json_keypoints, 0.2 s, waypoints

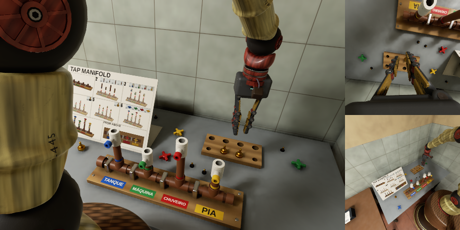R 440 -417 205, -1 2 -100, 16 99 1, 22. Base. Camera -118 -166 638, 82 -4 -57, -4 -100 2
{"arm": {"points": [441.0, -419.0, 325.4, 436.5, -437.6, 205.2, 443.3, -396.7, 205.7]}, "base": [0.0, 0.0, 0.000]}

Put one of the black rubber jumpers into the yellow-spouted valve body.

{"arm": {"points": [460.8, -465.4, 299.0, 456.8, -485.4, 179.0, 463.6, -444.4, 179.1]}, "base": [0.1, -0.3, 0.000]}
